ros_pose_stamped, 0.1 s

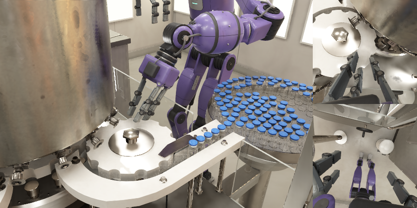R 405 79 1168, 0 0 -100, 0 -100 0, 128. L 707 414 1004, 56 -4 -83, 27 -93 24, 28. Camera 1108 997 1443, -54 -67 -50, -78 63 0
right_pose: {position: {x: 0.4051, y: 0.0795, z: 1.1676}, orientation: {x: 1.000, y: -0.001, z: 0.000, w: 0.000}}
right_gripper: {position: 0.1279}
left_pose: {position: {x: 0.7072, y: 0.4140, z: 1.0045}, orientation: {x: 0.940, y: 0.169, z: 0.286, w: 0.075}}
left_gripper: {position: 0.0284}

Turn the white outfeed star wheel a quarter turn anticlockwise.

right_pose: {position: {x: 0.4055, y: 0.0795, z: 1.1672}, orientation: {x: 1.000, y: -0.001, z: 0.000, w: 0.000}}
left_pose: {position: {x: 0.7112, y: 0.4118, z: 1.0045}, orientation: {x: 0.939, y: 0.169, z: 0.291, w: 0.077}}
left_gripper: {position: 0.0283}
